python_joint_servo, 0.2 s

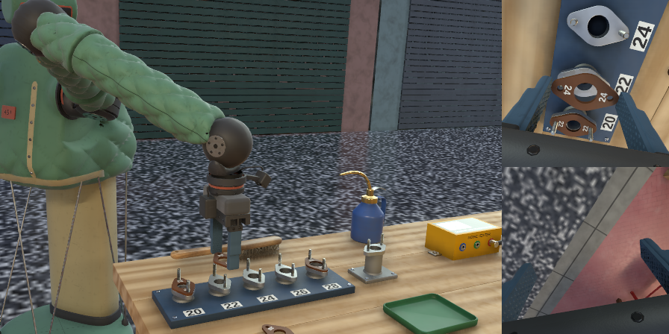R joints 94 19 -64 117 106 -112 102, 538 74 332, 0 0 -100, 0 100 0, 110. L joints 114 18 115 78 -122 -66 -128, 632 898 87, -1 0 -100, 71 71 0, 69. Torso joints 565. Camera 1470 1232 454, -92 -32 -22, -33 94 4
right.servo_j([1.646, 0.327, -1.120, 2.044, 1.858, -1.955, 1.788])
right.gripper.move(0.110)
left.servo_j([1.997, 0.306, 2.008, 1.364, -2.131, -1.148, -2.241])
left.gripper.move(0.069)
torso.move(0.565)

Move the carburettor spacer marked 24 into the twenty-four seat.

left.servo_j([2.007, 0.343, 1.990, 1.353, -2.139, -1.156, -2.269])
left.gripper.move(0.058)
